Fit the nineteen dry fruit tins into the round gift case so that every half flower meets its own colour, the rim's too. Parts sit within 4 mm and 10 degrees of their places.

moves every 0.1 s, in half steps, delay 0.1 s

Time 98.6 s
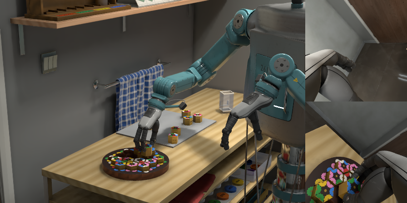C517 R497674673495600500439497421033t515524624i521571625m504571625e552624753 L563629575500600500589500546096t515512623i521394624m504394625e637621556

R502528501
R502524501t500510498i500493499m500497499
R500518500t500503500i500498500m500499500
R500510500t500499500i500501500m500501500
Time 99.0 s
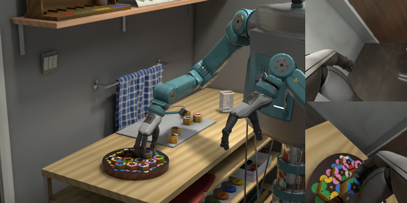C517 R497680673495600500439497421033t515523624i521571625m504572625e553626752 L563629575500600500589500546096t515512623i521394624m504394625e637621556

R500504500t500499500i500501500m500501500
R500500500t500499500i500502500m500502500
R500488500t500498500i500503500m500503500
R501476503t500496500i500505500m500504500
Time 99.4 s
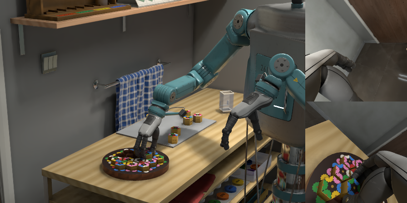C517 R497680673495600500439497421037t515521625i521572625m504573625e554626752 L563629575500600500589500546096t515512623i521394624m504394625e637621556

R505470515500502500500i500503500
R513472533500504500500
R524472564501510498500t501499500
R534472591501514498500
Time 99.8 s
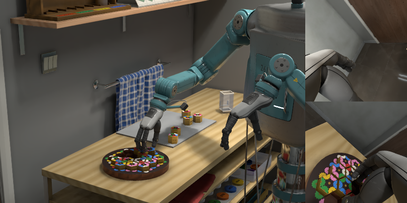C517 R500673680495600500436497423044t515518625i521576625m504577625e555622760 L563629575500600500589500546096t515512623i521394624m504394625e637621556

R543482610498516499500
R547494620498516499500
R545500611501516498500
R540500599501514498500
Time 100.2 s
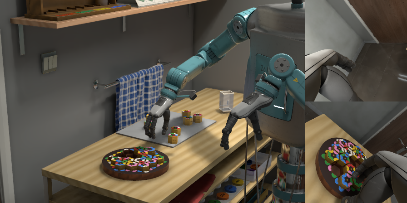C517 R509670704496600500427497431044t515518625i521576625m504577625e566605780 L563629576500600500589500546096t515512623i521394624m504394625e637621556

R541502595499514497500e568440550
R543502603499514497500e597460540
R546502617501516498500e612464531
R548502625503518499500e624468519
